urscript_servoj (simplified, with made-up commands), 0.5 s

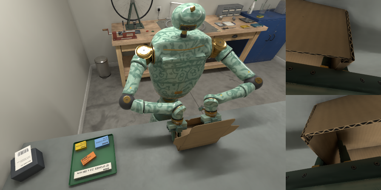R joints 68 31 -93 111 69 -100 113, 454 -110 29, 41 -4 -91, -3 100 -6, 25. L joints 69 35 -98 116 59 -98 120, 445 130 23, 50 5 -86, -1 100 5, 11. Torso joints 374. Base. Camera 808 -357 824, -69 9 -72, 16 99 -3
right: servoj([1.1946, 0.5468, -1.6146, 1.9387, 1.2041, -1.7459, 1.9777])
right: rq_move(197)
left: servoj([1.2049, 0.6118, -1.7166, 2.0305, 1.0355, -1.7124, 2.1016])
left: rq_move(230)
set_torso([0.374])
set_base([0.000, 0.000, 0.0000])

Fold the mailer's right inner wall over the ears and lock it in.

right: servoj([1.1964, 0.5666, -1.6163, 1.9532, 1.1955, -1.7532, 1.9768])
right: rq_move(222)
left: servoj([1.1967, 0.5985, -1.7314, 2.0160, 1.0197, -1.7340, 2.1110])
left: rq_move(235)
set_base([0.000, 0.000, -0.0003])
